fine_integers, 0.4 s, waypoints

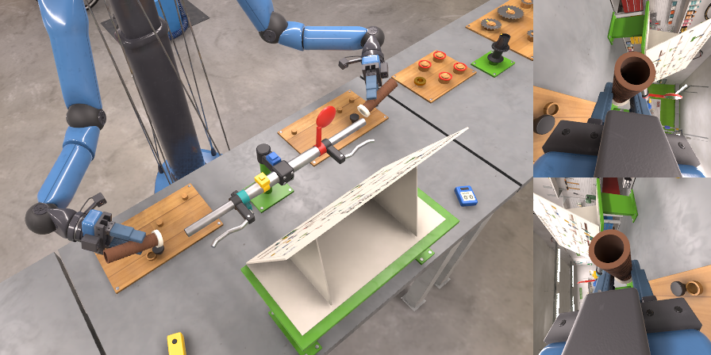R 612 -378 150, 71 66 -26, 0 -37 -93, 31. L 613 383 150, 70 -66 -27, 1 -37 93, 31. Base. Camera 1190 -371 973, -52 33 -79, 60 80 -6
61202,-37770,15032,-18297,5181,-7625,3081,61337,38303,15042,18387,5190,7473,3081,0,0,0

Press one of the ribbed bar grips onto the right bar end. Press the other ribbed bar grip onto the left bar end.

66617,-34477,17113,-14820,6103,-6181,39,66723,35042,17094,14938,6127,6059,0,-7,15,3
